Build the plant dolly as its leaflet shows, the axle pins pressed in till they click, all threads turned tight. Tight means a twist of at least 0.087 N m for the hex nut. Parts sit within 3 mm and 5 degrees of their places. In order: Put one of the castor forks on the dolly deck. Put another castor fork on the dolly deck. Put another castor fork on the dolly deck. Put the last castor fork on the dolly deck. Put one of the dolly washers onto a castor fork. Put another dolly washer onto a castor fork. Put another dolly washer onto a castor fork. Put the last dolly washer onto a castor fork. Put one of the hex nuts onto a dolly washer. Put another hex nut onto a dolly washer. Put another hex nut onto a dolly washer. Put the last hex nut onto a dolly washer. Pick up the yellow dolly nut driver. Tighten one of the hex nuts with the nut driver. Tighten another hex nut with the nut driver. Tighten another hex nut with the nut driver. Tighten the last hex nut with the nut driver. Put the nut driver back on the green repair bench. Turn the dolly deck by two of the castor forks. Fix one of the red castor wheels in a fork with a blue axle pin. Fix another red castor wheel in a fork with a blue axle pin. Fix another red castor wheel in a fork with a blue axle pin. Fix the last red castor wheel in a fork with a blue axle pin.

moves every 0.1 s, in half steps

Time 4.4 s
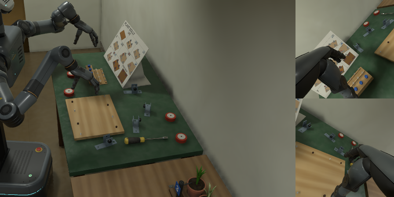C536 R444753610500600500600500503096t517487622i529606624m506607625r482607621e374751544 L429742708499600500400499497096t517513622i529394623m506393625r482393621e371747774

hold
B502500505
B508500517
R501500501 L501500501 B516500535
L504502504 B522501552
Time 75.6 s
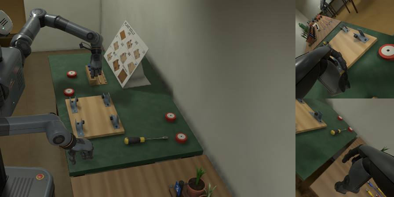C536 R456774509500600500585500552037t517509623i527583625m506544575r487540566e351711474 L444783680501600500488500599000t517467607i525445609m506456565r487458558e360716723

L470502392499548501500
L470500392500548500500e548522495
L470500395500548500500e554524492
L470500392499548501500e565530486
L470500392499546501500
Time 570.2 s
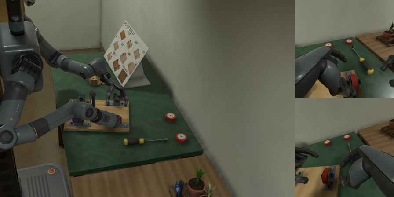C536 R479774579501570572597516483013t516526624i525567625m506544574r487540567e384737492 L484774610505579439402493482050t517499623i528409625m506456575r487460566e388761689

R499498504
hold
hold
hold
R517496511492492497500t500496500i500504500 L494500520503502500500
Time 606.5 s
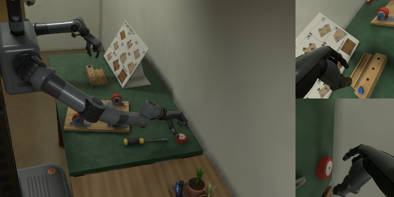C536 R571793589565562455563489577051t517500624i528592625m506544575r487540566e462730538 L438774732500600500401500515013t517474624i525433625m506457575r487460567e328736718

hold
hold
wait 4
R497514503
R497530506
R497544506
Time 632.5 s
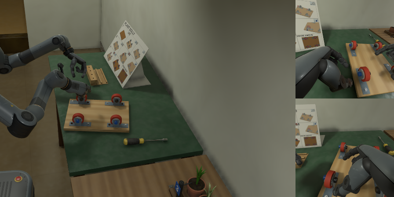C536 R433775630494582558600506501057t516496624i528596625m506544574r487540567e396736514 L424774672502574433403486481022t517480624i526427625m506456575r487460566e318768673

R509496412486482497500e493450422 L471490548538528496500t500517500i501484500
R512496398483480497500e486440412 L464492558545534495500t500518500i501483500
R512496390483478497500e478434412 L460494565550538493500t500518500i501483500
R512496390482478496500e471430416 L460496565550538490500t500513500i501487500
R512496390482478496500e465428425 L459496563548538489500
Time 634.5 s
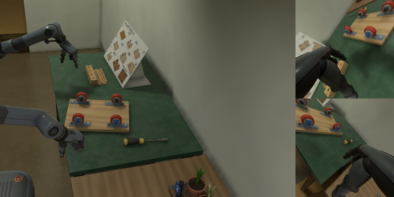C536 R444773521500600501575499566061t516494623i528599625m506544574r487540567e357682468 L406773701500600500405500531062t516506624i528401625m506456575r487460566e304757691

R500500494497498500500
R500500500
hold
hold
hold
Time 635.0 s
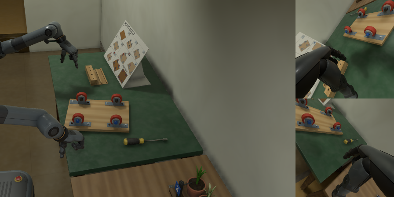C536 R444773520500600500575500567061t516494623i528599625m506544574r487540567e357682468 L406773701500600500405500531062t516506624i528401625m506456575r487460566e304757691

hold
hold
hold
hold
hold
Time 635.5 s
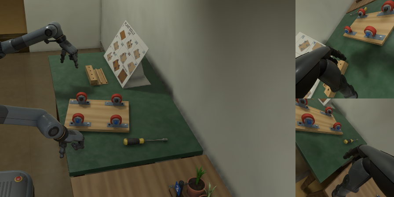C536 R444773520500600500575500567061t516494623i528599625m506544574r487540567e357682468 L406773701500600500405500531062t516506624i528401625m506456575r487460566e304757691

done
